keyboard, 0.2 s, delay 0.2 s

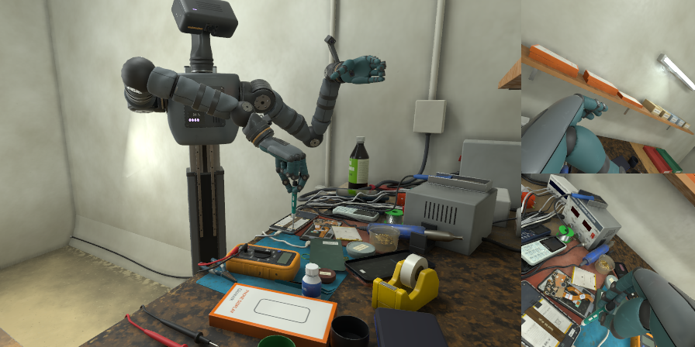R 80 218 812, 12 99 -4, 91 -12 -40, 1, tips 14 39 124, 24 55 126, 6 53 125, -10 43 56, -22 42 51. L 249 -69 923, -39 24 -89, -87 23 44, 96, tips 15 12 123, 21 -106 124, 4 -106 125, -13 -107 122, -28 -104 102. Camera 342, 0 22 98, 100 1 0

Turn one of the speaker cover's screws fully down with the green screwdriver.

R> e13 x1
